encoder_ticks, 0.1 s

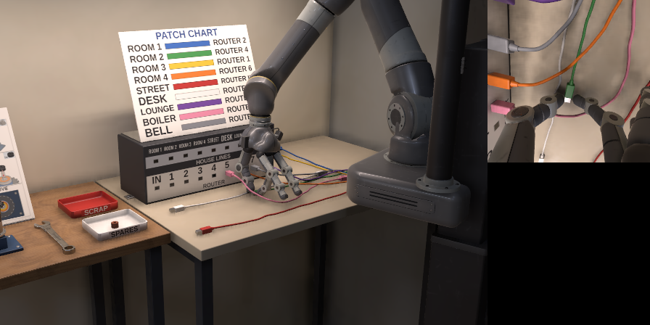R joints 31 30 42 125 -38 39 -155, 490 66 26, 1 8 -100, -100 8 0, 15, tips 0 -20 175, 30 124 158, 0 18 178, -30 124 157. Torso joints 773. Base. Camera -509 1372 604, 60 -75 -29, -78 -62 0
2396,2393,2521,3469,1616,2493,281,15,0,-20,175,30,124,158,0,18,178,-30,124,157,773,0,0,2048

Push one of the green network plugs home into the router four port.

2408,2390,2522,3475,1617,2490,272,22,0,-24,176,30,124,157,0,21,178,-30,125,156,773,0,0,2048
